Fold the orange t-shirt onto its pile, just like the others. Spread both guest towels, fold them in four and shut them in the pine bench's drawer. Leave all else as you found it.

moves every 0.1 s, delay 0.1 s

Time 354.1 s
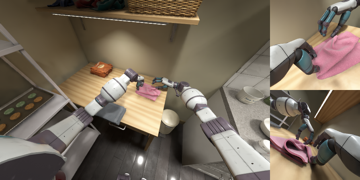C549 R554662410430564531441423525044t521526653i530590655m506591655e605618284 L514664405500600500451500413038t521471653i530411655m506412654e420631304 E512548

R502495500
R503492500e508496498
R505491499500500501500t500499500i500499500m500499500
R509491497t500506499i500497499m500498499 Li500501500
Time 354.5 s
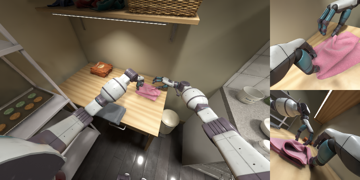C549 R554660410430564531441423526049t522521654i530590655m506591655e606617283 L514664405500600500451500413038t521471653i530411655m506412654e420631303 E512548

R512492494500500502500t500504500i500499500m500499500
R517493490t500502500
R520493487501500502500t500504499i500498500m500498500 Lt500499500m500501500
R519496486t499502500i500499500m500499500
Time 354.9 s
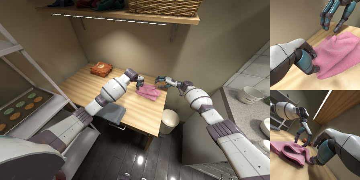C549 R560656407429563531442422526045t522524654i530589655m506590655e611617281 L514664405500600500451500413038t521471653i530412655m506413654e420631303 E512548

R516498486501500502500t500502500
R509499486t500506499i500497499m500498499 Li500501500
R504501484t500503500i500499500m500499500e512505484 Lt500499500
R501500481500500502500t500502500i500499500m500499500e513506481
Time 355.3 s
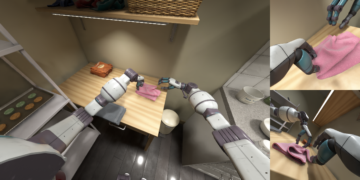C549 R566655401428561532444421525037t522529653i530586654m506587654e616619274 L514664405500600500451500413037t521470653i530412655m506413654e419631303 E512548

R499500479i500501501
R498502477t500501500 Lt500499500m500501500
R497502478501499501500t500505499i500497499m500498499 Li500501500
R497502480501499502500t500501500i500499500m500499500
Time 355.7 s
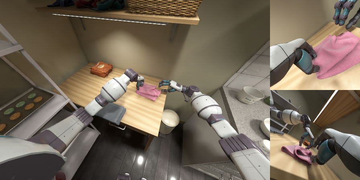C549 R565655393427560532445420525037t522530653i530587655m506587654e621622265 L514664405500600500451500413036t521470654i530412655m506414654e419631304 E512548

R496502483t500503500i500497500m500499500 Lt500499500
R496502486t500505499i500496500m500498500
R496501489500500501500t500499500i500501500m500499500e505503489 L500501500i500501500
R494502491i500502500e503503491 Lt500498500
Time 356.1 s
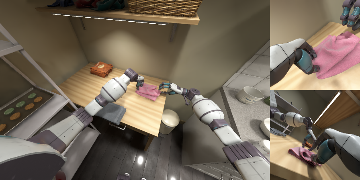C549 R564656386426559532446419524029t522535652i530583654m506585654e623625258 L514664405500600500451500413036t521469654i530413655m506414654e419631304 E512548

R494503492500500501500m500501500e501504492 Lm500501500
R492503493501500501500e499504494 Li500502499
R492503495
R491503497 Lm500501500
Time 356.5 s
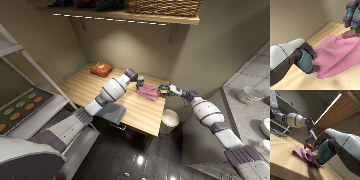C549 R561657383425558533447418523034t522531653i530586654m506586654e624626255 L514664405500600500451500413034t521468654i530414655m506415654e419631304 E512548

R491504498500500501500 Li500501500
R494503499
hold
hold
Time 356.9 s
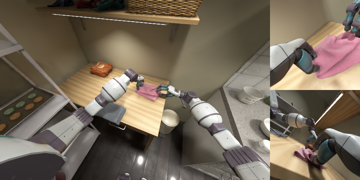C549 R558658382425557533448418523034t522531653i530586654m506586654e623628254 L514664405500600500451500413033t521468654i530414654m506415654e420631303 E512548

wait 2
R497502501
R494503503
R493504504
R493503504
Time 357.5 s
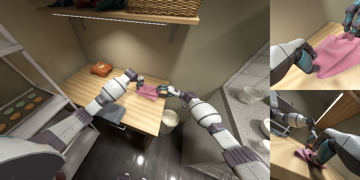C549 R558658383425557533448418523034t522531653i530586654m506586654e622628254 L514664405500600500451500413033t521468654i530415654m506415654e420631304 E512548

R493502503
R493502503
R493501504
R492501504
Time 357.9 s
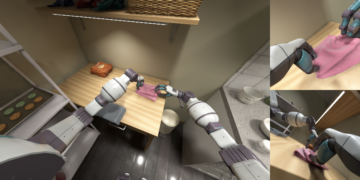C549 R555659384425557533448418523034t522531653i530586654m506586654e620629256 L514664405500600500451500413033t521468654i530415654m506415654e420631304 E512548

R492500504500499500500
R493500504500497500500
R494498504500497500500
R494498504500497500500
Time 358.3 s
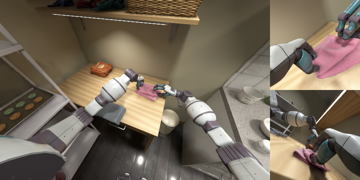C549 R551659386424557532448418522034t522531653i530586654m506586654e618629259 L514664405500600500451500413033t521468654i530415654m506415654e420631304 E512548

R494498504500497500500
R494498504500496500500e498494513
R494499504500496500500
R495498505500495500500
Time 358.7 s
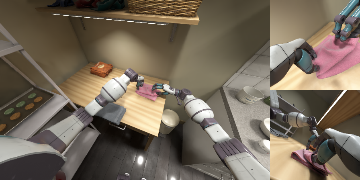C549 R549659387423557528447418520034t522531653i530586654m506586654e616627263 L514664405500600500451500413033t521468654i530415654m506415654e420631304 E512548

R495498505500495500500
R495498505500495499500
R494499504500495499500
R494499504500495500500
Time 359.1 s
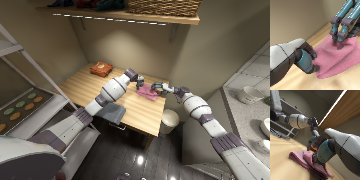C549 R547658389421557523445418516034t522531653i530586654m506586654e614625268 L514664405500600500451500413033t521468654i530415654m506415654e420631303 E512548

hold
hold
R500500500
hold
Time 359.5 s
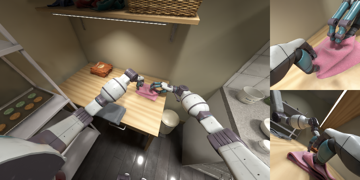C549 R545658390420557520445418513034t522531653i530586654m506586654e612624272 L514664405500600500451500413033t521468654i530415654m506415654e420631303 E512548

hold
R500502500
R500504500499500499500
R499505500
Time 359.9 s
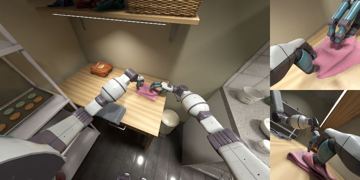C549 R545657390420557520445418513034t522531653i530586654m506586654e612624272 L514664405500600500451500413033t521468654i530415654m506415654e420631303 E512548

R500504500500500498500t500501500i500499500m500499500
R500504500500500498500i500499500m500501500
R502503500499500498500t500505499i500497499m500499500
R501503500499500498500t499500500i500499500
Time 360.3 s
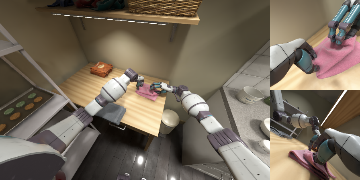C549 R545659390421559519443419514033t522532653i530585654m506585654e612624272 L514664405500600500451500413033t521468654i530415654m506415654e420631303 E512548

R502502500500500497500t500503500i500496500m500496500
R501502500500500497500t500502501m500496501
R502503500499500498500t500504500i500495500m500495500
R501503500499500498500t500503500i500496500m500495500
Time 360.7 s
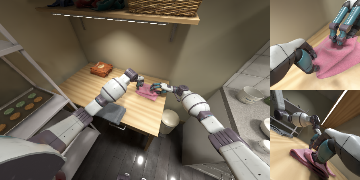C549 R546660389424562519440421514027t522535653i530581654m506583654e613623272 L514664405500600500451500413033t521468654i530415654m506415654e420631303 E512548

R502503500499500497500t500505500i500495500m500495500
R502502500t500507500i500496500m500495500
R502503499500500498500t500503500i500496500m500495500
R501504499500500498500t500503500i500496500m500495500
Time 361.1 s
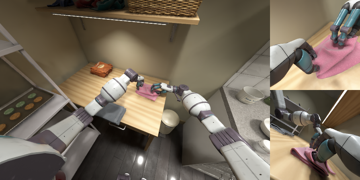C549 R546662389426564518438423515015t522540653i530576654m506577655e613622272 L514664405500600500451500413033t521468654i530415654m506415654e420631304 E512548

R501503500499500497500t500503500i500496500m500495500
Ri500496500m500495500
R501500500t500503500i500495500m500495500
Rt499503500i500495500m500495500
